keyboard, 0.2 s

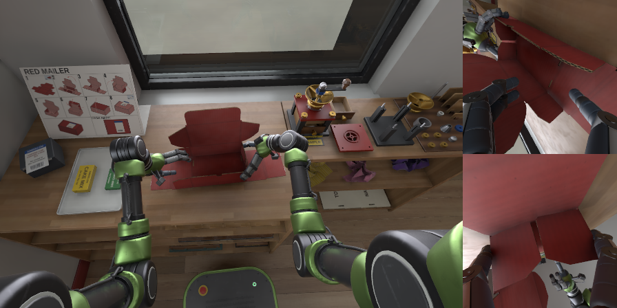R 40 778 466, -73 66 -18, 6 -21 -98, 126, tips 0 -80 142, 12 80 143, -12 89 136. L -190 729 423, 64 66 39, -63 74 -24, 79, tips 0 56 145, 12 -41 146, -12 -40 147. Base. Camera 819, 0 84 54, 100 0 0

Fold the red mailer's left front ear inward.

R> index 0 -1 0 L> a18 f3 s39 q6 l4 x12 thumb 0 -2 -1
